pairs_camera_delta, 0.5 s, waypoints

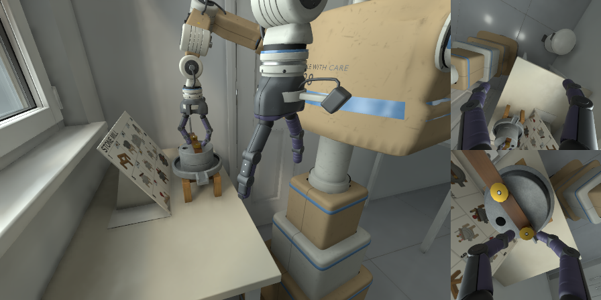R -99 -29 697, 1 91 42, 95 12 -28, 37, tips 0 -27 146, 0 27 146. L 81 33 334, 3 91 42, -74 31 -60, 126, tips 0 73 146, 0 -72 147. Base. Camera 469, -3 -91 -42

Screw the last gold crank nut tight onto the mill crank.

R: position x=+0 y=-1 z=+0 rotation rx=-1.5 ry=-57.8 rz=-26.6 grip=-1 thumb thumb_x=+0 thumb_y=+0 thumb_z=+0 index index_x=+0 index_y=+0 index_z=+0 | L: position x=+0 y=+0 z=+0 thumb thumb_x=+0 thumb_y=+1 thumb_z=+0 index index_x=+0 index_y=-1 index_z=+0 | base forward=+0 left=+0 turn_left=+0.0
